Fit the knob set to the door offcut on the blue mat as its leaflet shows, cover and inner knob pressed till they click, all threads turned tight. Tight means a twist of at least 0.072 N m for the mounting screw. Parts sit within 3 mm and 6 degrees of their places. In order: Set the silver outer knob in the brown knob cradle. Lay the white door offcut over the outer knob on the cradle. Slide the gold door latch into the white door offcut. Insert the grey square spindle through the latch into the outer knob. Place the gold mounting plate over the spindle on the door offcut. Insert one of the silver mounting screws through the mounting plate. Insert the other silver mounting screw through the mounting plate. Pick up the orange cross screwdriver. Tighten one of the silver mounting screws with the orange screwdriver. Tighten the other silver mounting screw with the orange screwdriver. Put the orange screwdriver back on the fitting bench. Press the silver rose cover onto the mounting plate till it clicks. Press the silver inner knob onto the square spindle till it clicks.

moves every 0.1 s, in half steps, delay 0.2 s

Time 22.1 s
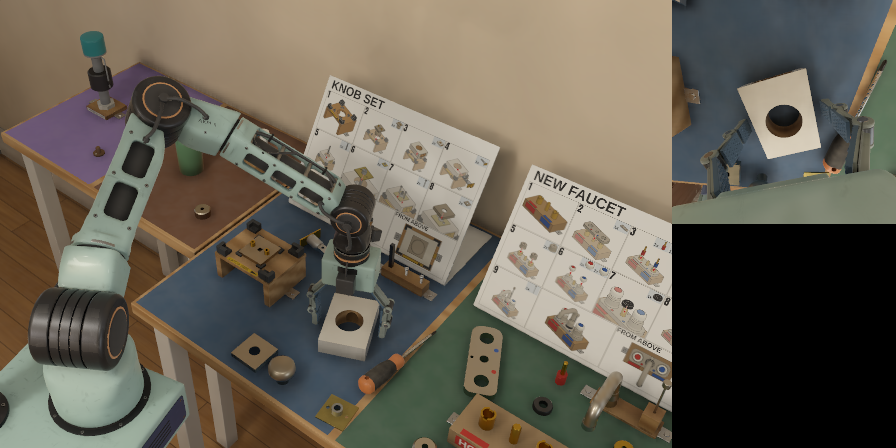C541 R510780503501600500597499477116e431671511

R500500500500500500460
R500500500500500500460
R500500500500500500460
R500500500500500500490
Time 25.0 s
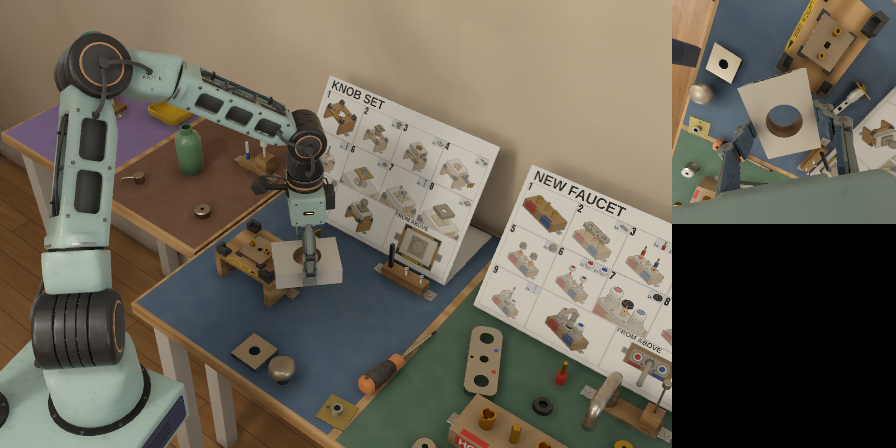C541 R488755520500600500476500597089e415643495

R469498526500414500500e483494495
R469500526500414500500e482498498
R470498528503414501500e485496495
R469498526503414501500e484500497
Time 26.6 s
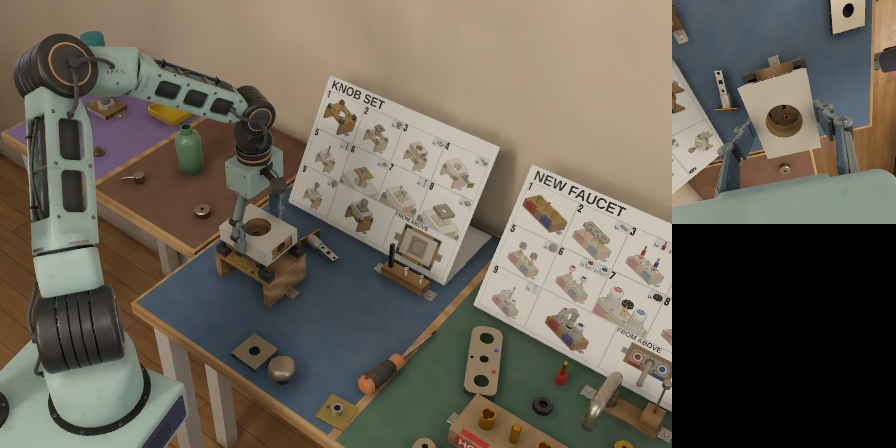C541 R464756540499600501439500420089e403643494

hold
hold
R500500500
R501504497
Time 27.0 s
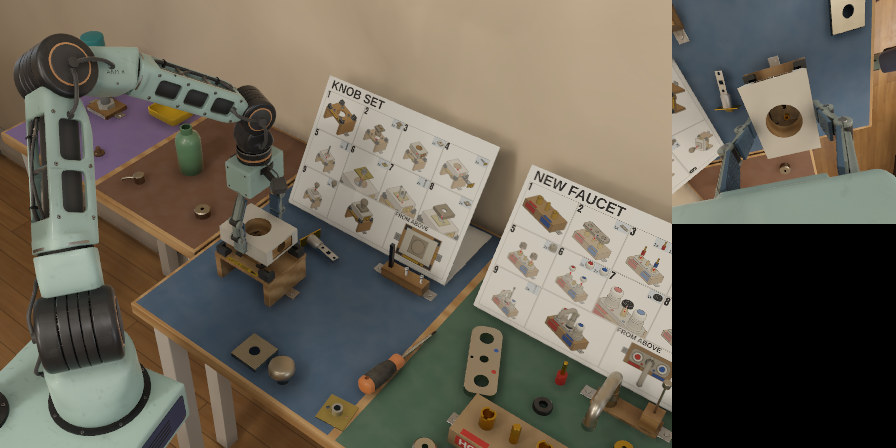C541 R464755540499600501439500420089e403643494

R502506495501500497500
R501508496
R499508498
R500510500
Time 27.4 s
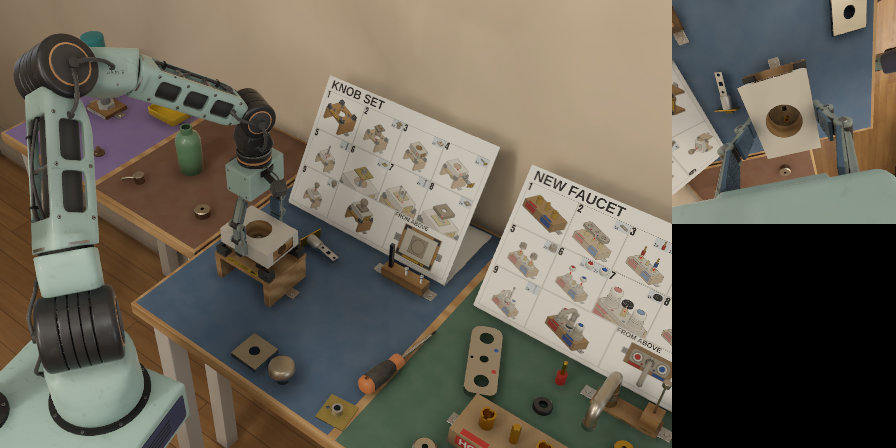C541 R464756539500600502439501420089e403643494

R502510499
R500508500
R500508500
R500510500
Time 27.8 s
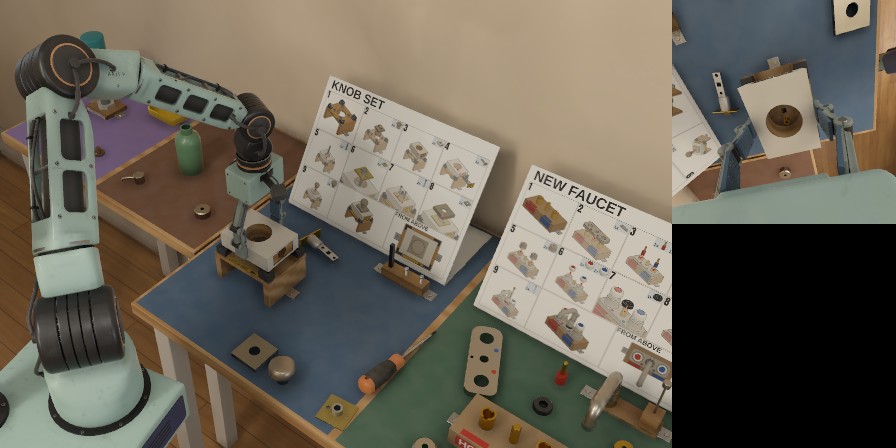C541 R464759539500600502439501420089e403644495

R500510500e493514511
R500510500e488516513
R500508500e491514510
hold
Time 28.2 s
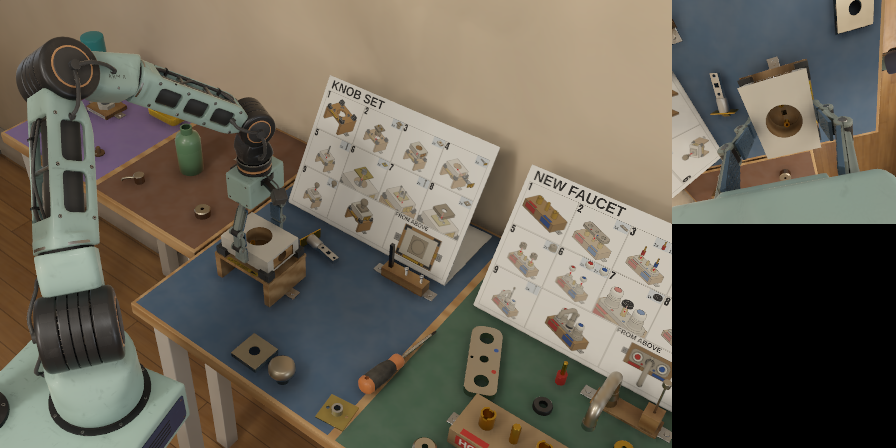C541 R464761539500600502439501420089e402646496

R500498500
hold
hold
hold
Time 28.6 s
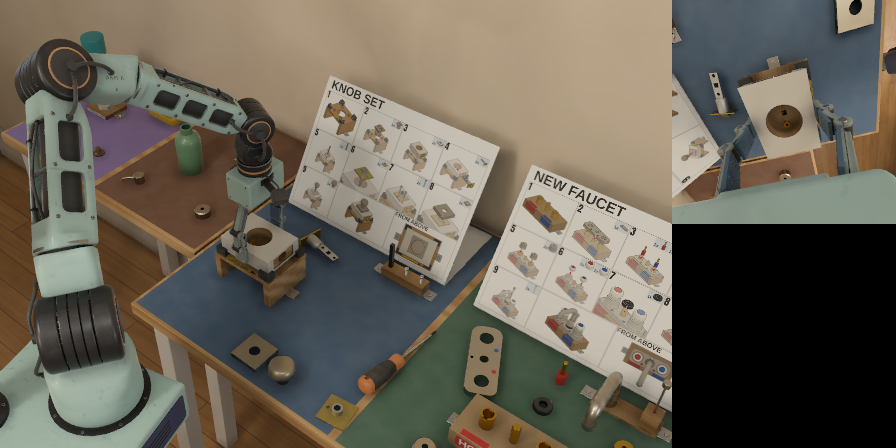C541 R464761539500600502439501420089e401647497

hold
hold
R500500500500502500519
hold
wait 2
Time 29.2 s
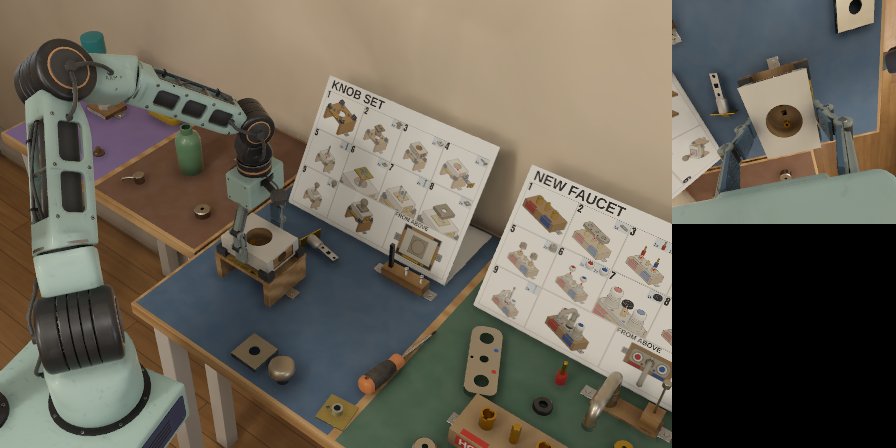C541 R464761539500600502439501421091e401647497

hold
hold
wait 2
R500476500
R501450504
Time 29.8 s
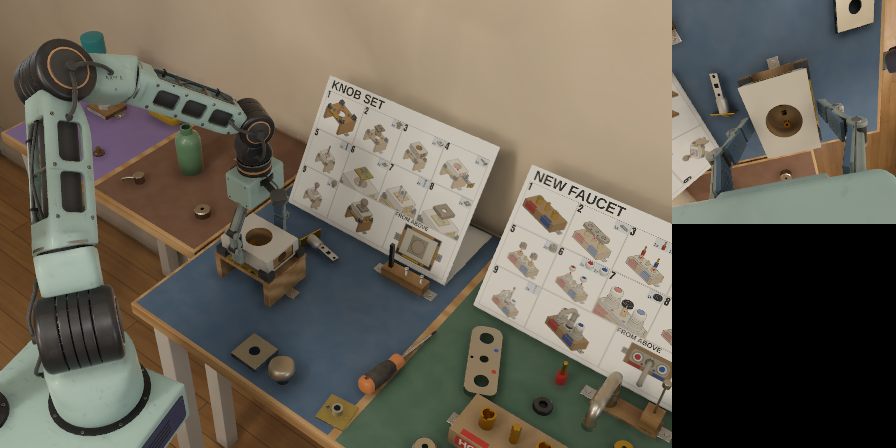C541 R464761539500600502439501421108e401647497

R512444521494502496500
R527456546488508491500
R542474572482514485500
R554488587480516480460
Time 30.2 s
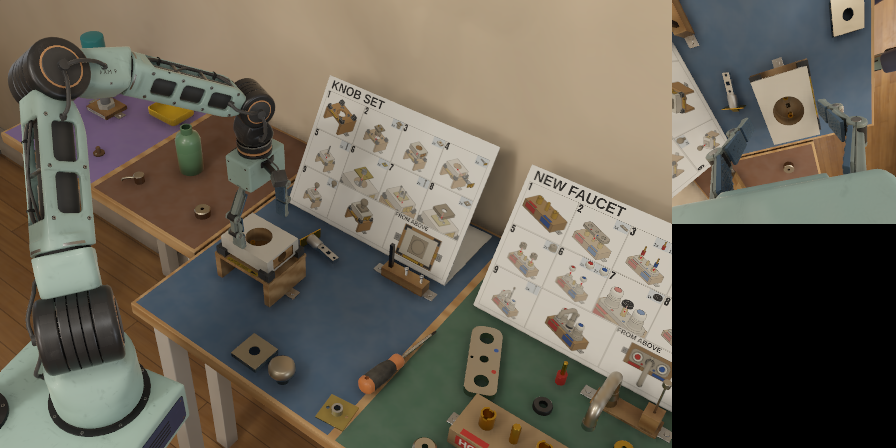C541 R466751542502600499438501422108e400645495

R556502593480516480460
R553510589481516481460
R545528573483514483460
R535548558486512486460
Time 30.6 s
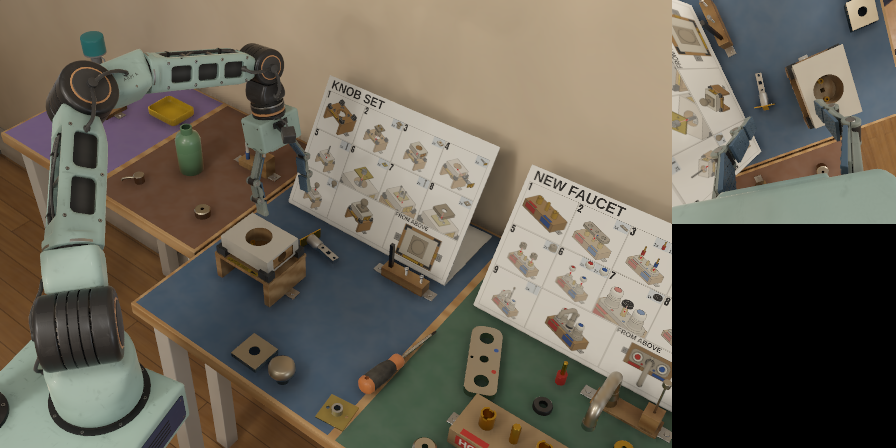C541 R476749561515597483429499430095e404663509

R523564536493506492471
R512568517499502496500
R504566505
R499564503
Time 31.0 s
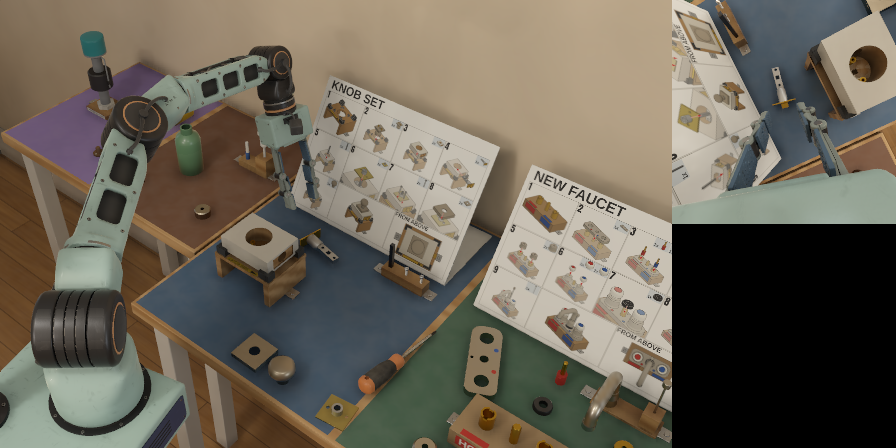C541 R482759571522594472424499435046e419684517

R501546502
R500520500
hold
hold
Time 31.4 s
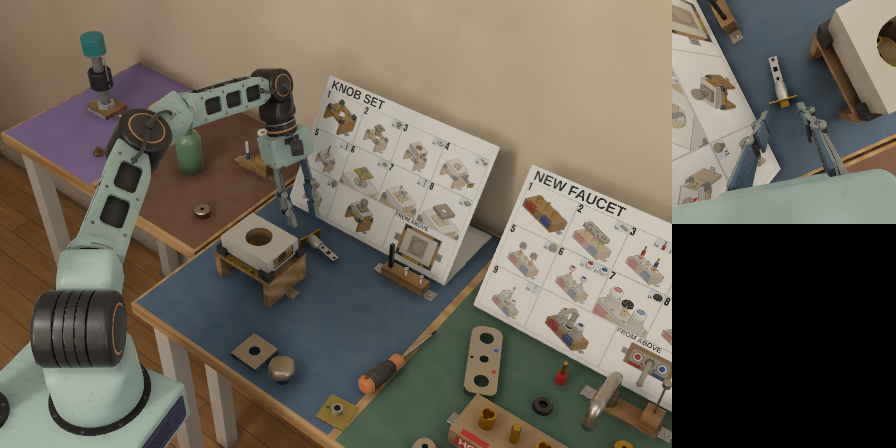C541 R482770572522594473424499435046e419691518

R501514496502500499500
R501528491504498499500
R502538489
R505538490
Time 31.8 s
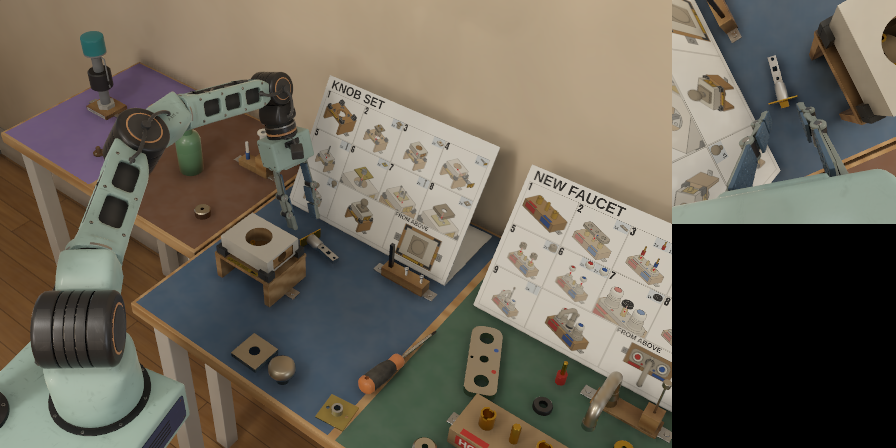C541 R483773571522594474424500435046e418691519

R506530492
R502516495
R500506500
hold
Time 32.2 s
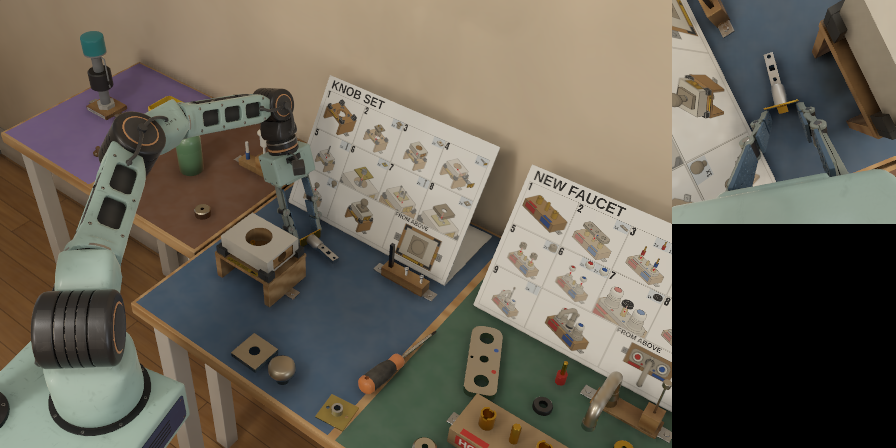C541 R484780569523594475425501434046e416693519

R500500500
R500500500500500500460
R500500500500500500460
R500500500500500500460
R500500500500500500462
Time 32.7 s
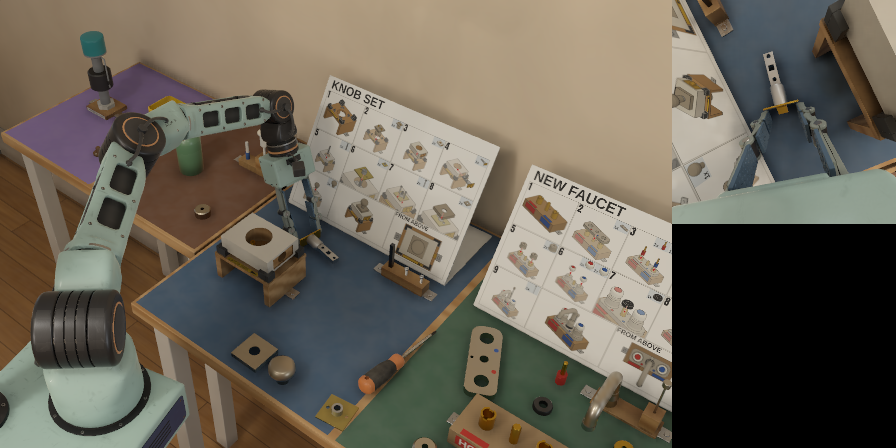C541 R483780569523594475425501434045e416693519

hold
hold
hold
hold
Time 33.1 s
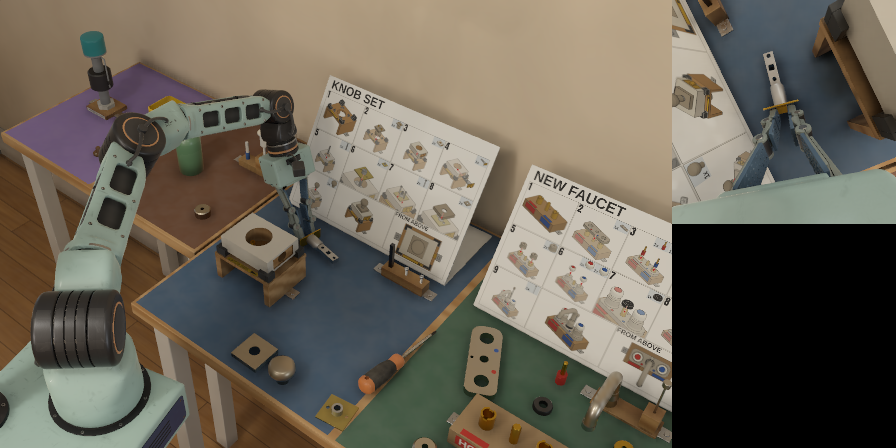C541 R483780569523594475425501434016e416693519

hold
hold
R500456500
R500414500
R500396500
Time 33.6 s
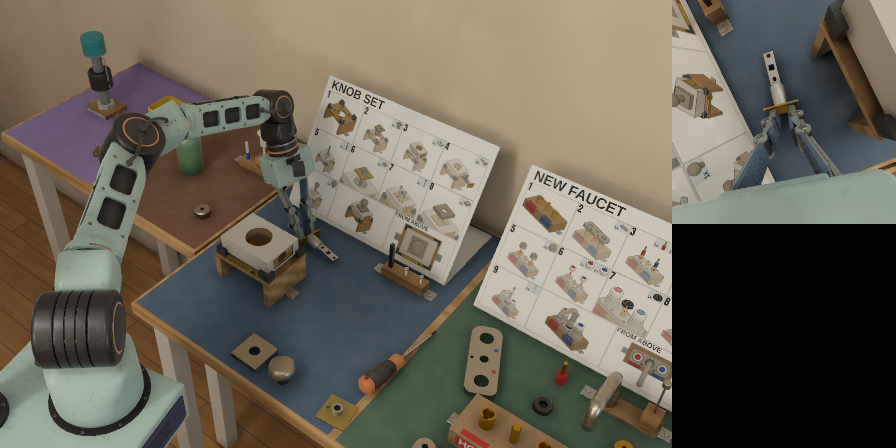C541 R483779569523594475425501434015e416693519

R503400497500502500500
R505412485500514500500
R508428469502528499500
R511450460504552501500e522468490
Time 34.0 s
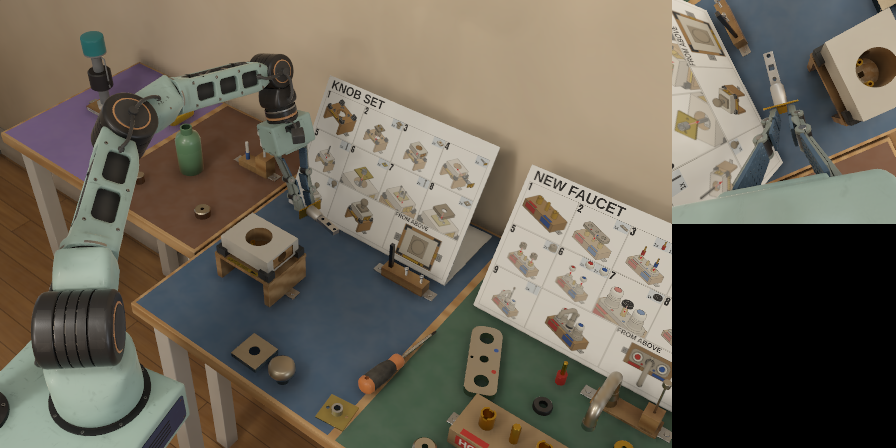C541 R484757569522594476423502436015e415683517

R510472456509574501500
R512486451509584501500
R514490444509584501500
R515492442509584501500
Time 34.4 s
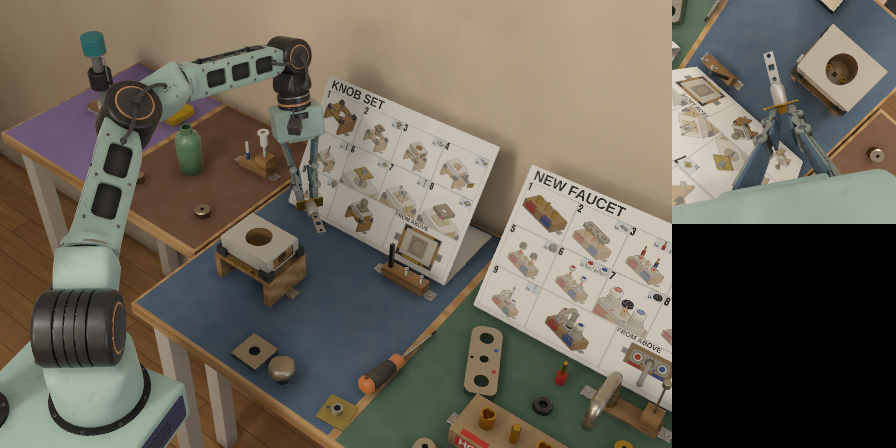C541 R486748560510596474403504475015e419675515

R515494442508584499500
R515496442508584499500
R513496442509584501500
R515498442506584504500
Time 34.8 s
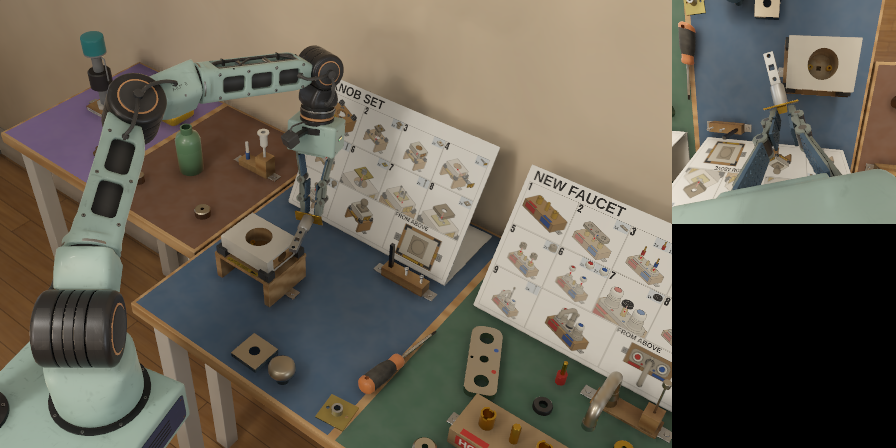C541 R490746547494598480408502539015e422671513

R513500442501582508500
R513502442498584511500
R515502442498584513500
R516506443498582513500
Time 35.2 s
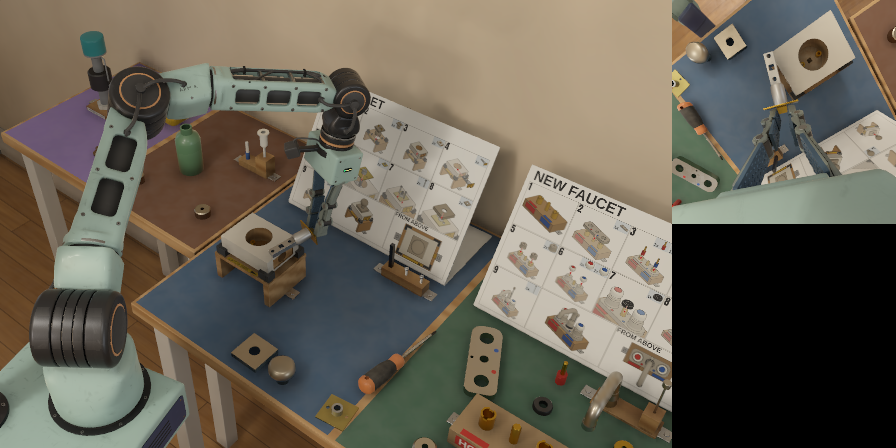C541 R493746534480598492450497587015e425667511

R516506443498582513500
R515508446498584513500
R512514451500582513500
R511524458500572511500e517510500
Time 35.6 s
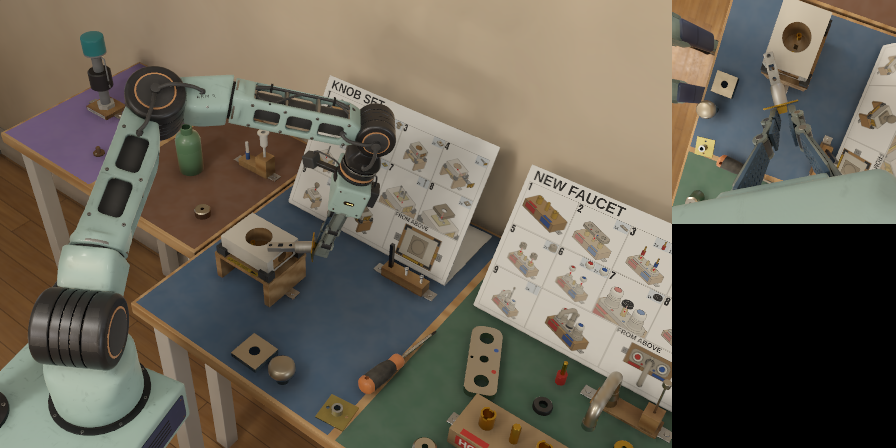C541 R497748522470595508512495599015e432665509

R510534462499560509500e510542518
R508550474498534505500e507578531
R507558483e506598534
R503538490e505570521
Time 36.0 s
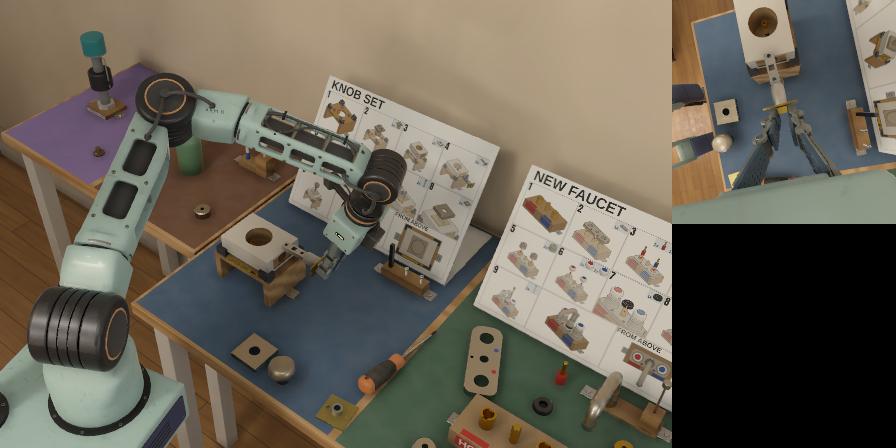C541 R500754513471593524560498580015e436668509

R501514496
hold
hold
hold
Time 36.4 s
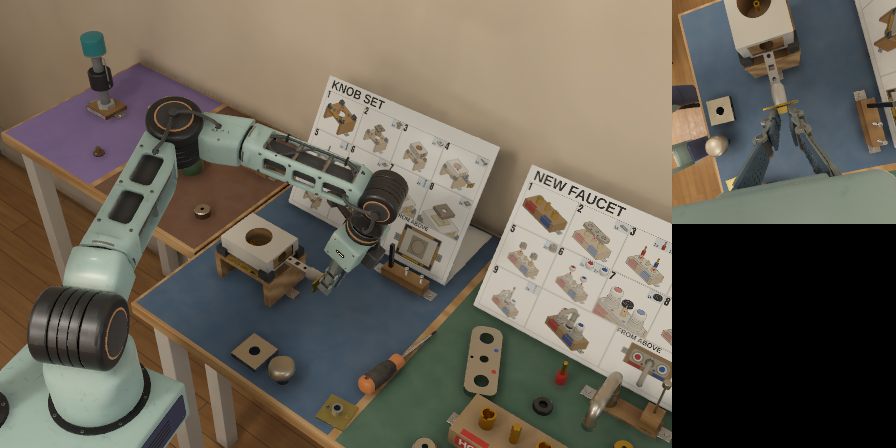C541 R500761511471593524560499580015e437682514

hold
R500498500502502499500
hold
R500500500500500500500
hold
R499500503
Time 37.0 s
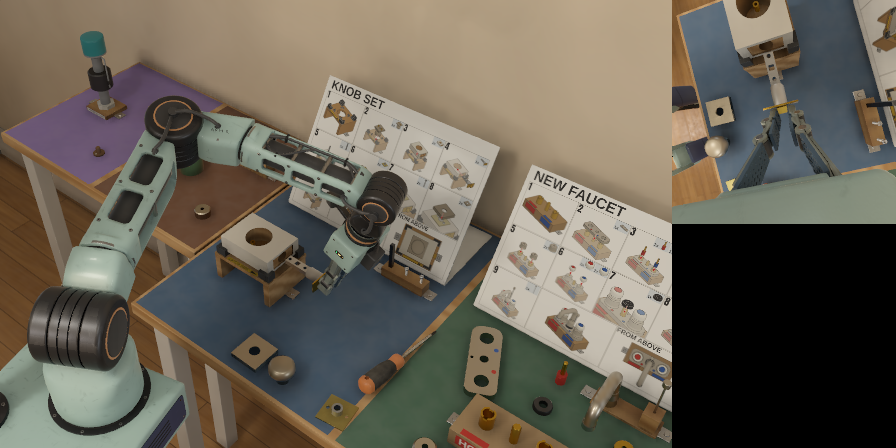C541 R500761511471593525561498579015e436682514

R494498506497498499500e487490500
R489498510495498498500e481484500
R484498514495498498500e478474497
R480500516e481468494
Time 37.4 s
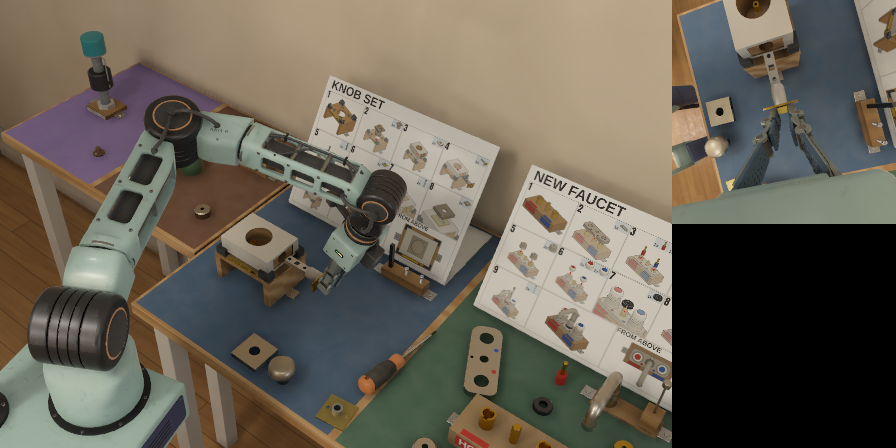C541 R500761512471593523560498580015e436681514

R476500517e480464492
R475500519e479474495
R475500519
R477498519
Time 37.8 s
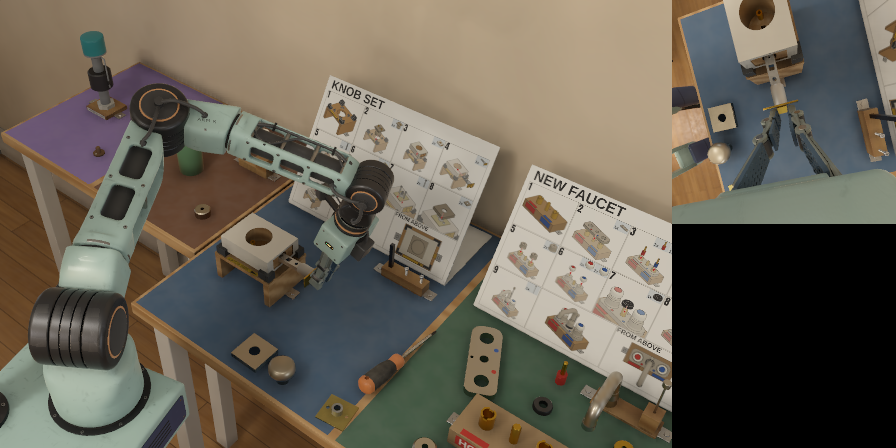C541 R495761515472594521560499580015e431675513

R487498511
hold
hold
R500500500
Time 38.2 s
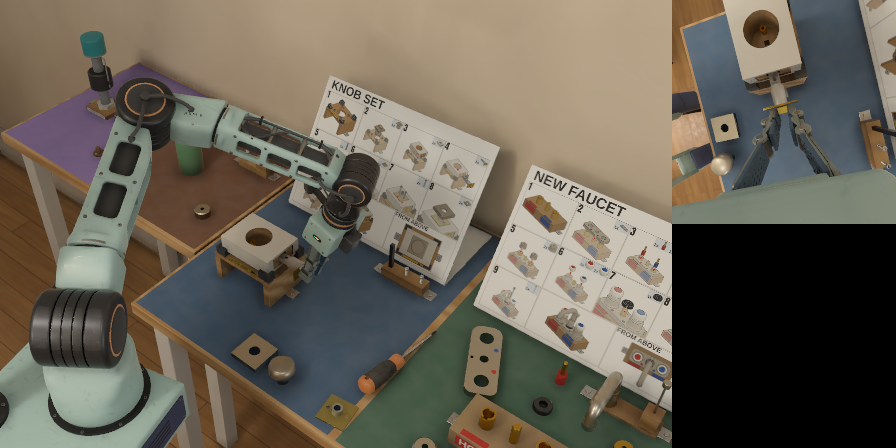C541 R491760519473594521560499580015e426673513

R494500502
R493500505
R492498507
R492498507
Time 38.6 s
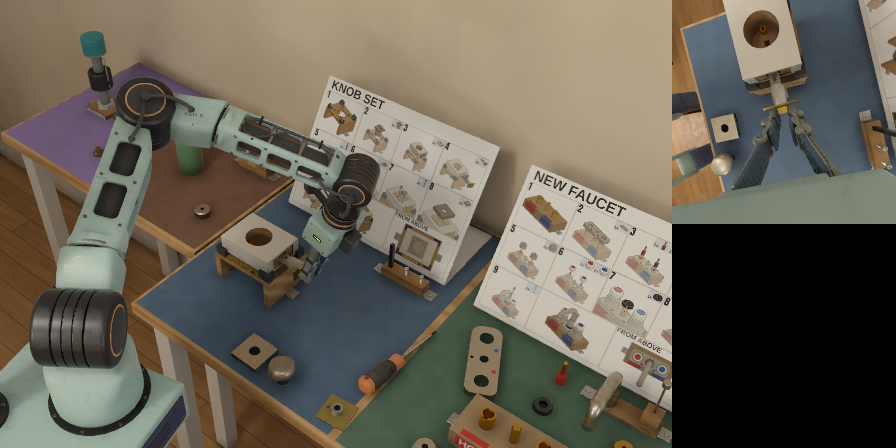C541 R490761519472594521560500580015e426673513

R488500508
R500500500501500502500
hold
hold
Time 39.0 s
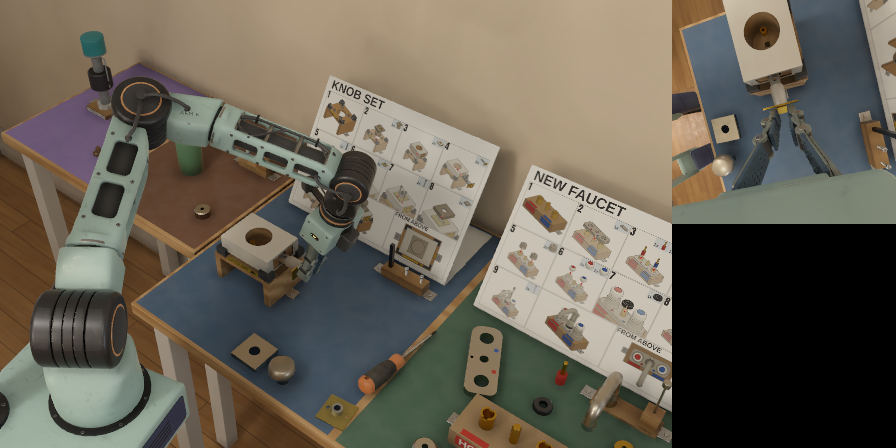C541 R490760519473594521560499580015e424673513

hold
hold
hold
R497500499
R495500498501498502500
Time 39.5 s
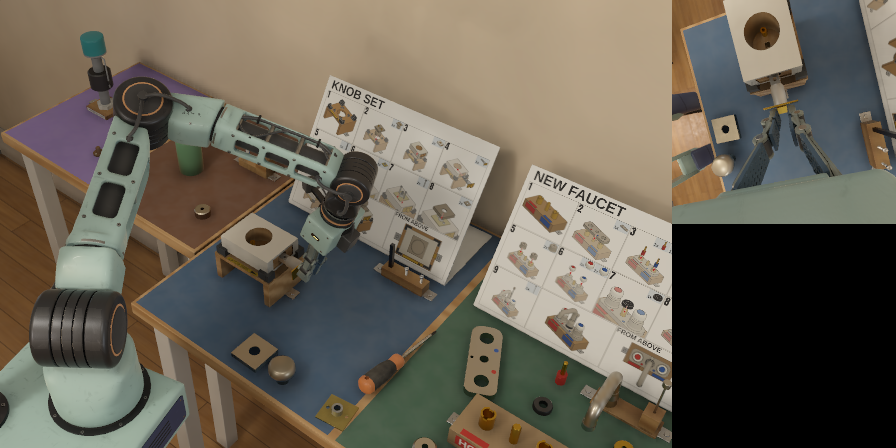C541 R490760519473594521560500580015e425673513

hold
R498498501
R499496503
R499498504
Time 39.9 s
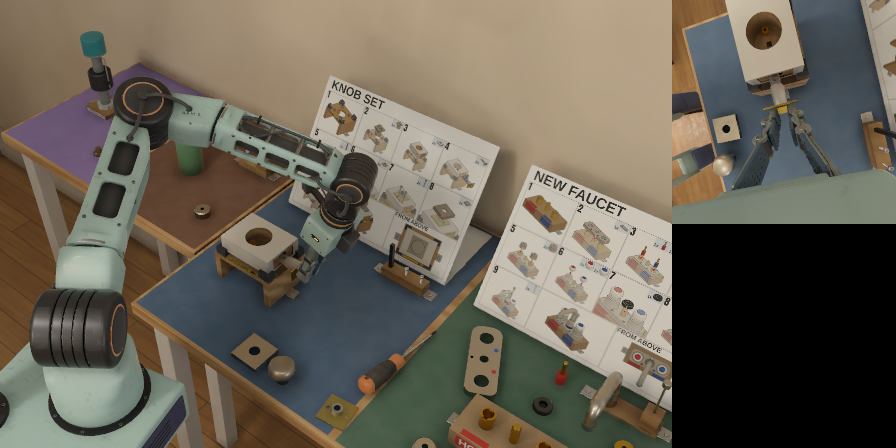C541 R490760519472594521559500580015e425673513

R500500506
R500502506
R498504505
R497506503
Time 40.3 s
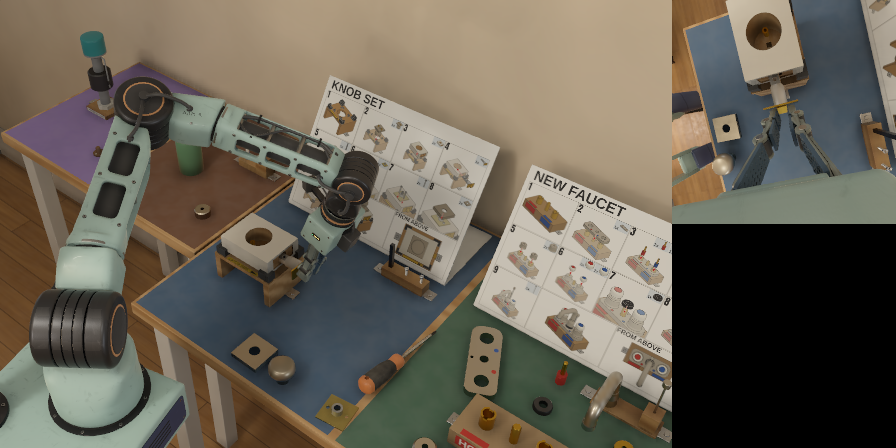C541 R490760519472594520559500581015e425673513

R494504502
hold
R492500501
hold
